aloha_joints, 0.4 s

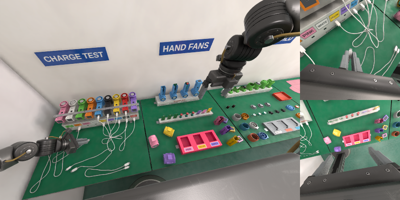R joints -35 134 39 128 -63 23 160, 414 -359 479, 0 0 -100, 0 -100 0, 110. L joints 41 64 -84 93 -21 2 50, 464 361 113, 35 -50 -79, -82 -57 0, 10. Torso joints 926. Base. Camera 126 -14 839, 64 -12 -76, -18 -98 0
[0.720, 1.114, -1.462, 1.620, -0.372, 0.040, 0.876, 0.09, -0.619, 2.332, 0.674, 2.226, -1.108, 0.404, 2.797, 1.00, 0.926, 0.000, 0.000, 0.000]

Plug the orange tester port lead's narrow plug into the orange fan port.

[0.678, 1.101, -1.356, 1.789, -0.303, -0.385, 1.273, 0.00, -0.620, 2.332, 0.674, 2.225, -1.108, 0.404, 2.796, 1.00, 0.926, 0.000, 0.000, 0.000]
